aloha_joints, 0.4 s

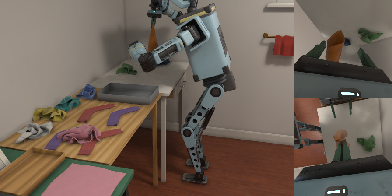R joints 111 52 -57 112 113 -97 153, 421 -189 1193, 5 42 -90, 100 5 8, 4. L joints 75 40 -65 110 93 -52 -34, 446 18 973, 2 -81 -59, 100 2 0, 101. Torso joints 460. Base. Camera -235 2115 1489, 28 -89 -36, -96 -29 -2
[1.315, 0.693, -1.131, 1.923, 1.624, -0.909, -0.592, 0.92, 1.933, 0.907, -0.996, 1.949, 1.966, -1.687, 2.665, 0.04, 0.460, 0.000, 0.000, 0.000]

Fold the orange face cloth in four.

[1.315, 0.694, -1.130, 1.923, 1.625, -0.909, -0.592, 0.92, 1.933, 0.906, -0.995, 1.951, 1.967, -1.685, 2.671, 0.00, 0.460, 0.000, 0.000, 0.000]
